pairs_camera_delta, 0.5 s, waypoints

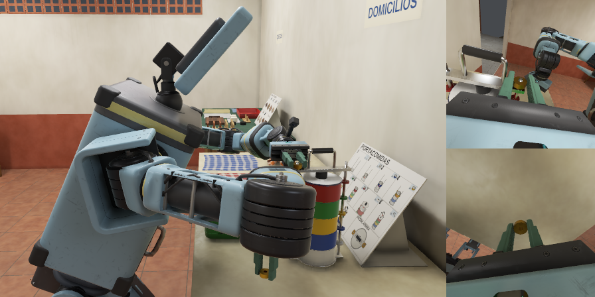R 101 294 842, 0 97 25, 79 16 -59, 27. L 205 40 973, 7 33 -94, -100 2 -7, 27. Base. Camera 580, 0 -97 -25

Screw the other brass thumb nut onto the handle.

R: position x=+119 y=-159 z=-15 rotation rx=-0.3 ry=-5.1 rz=-1.3 grip=-11 | L: position x=+0 y=+0 z=+0 grip=-9 | base forward=+0 left=+0 turn_left=+0.0
